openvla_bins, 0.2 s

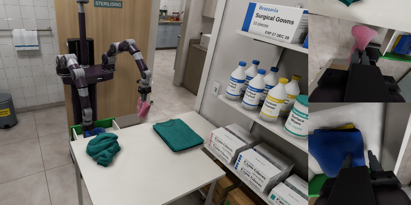R -517 261 1664, -11 86 49, -84 18 -51, 49. L -86 -21 1745, -11 87 49, -86 16 -48, 11. Base. Camera 1815, 10 -87 -48

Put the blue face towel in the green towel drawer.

128 123 125 126 128 128 243 128 128 128 128 128 128 1 128 128 128
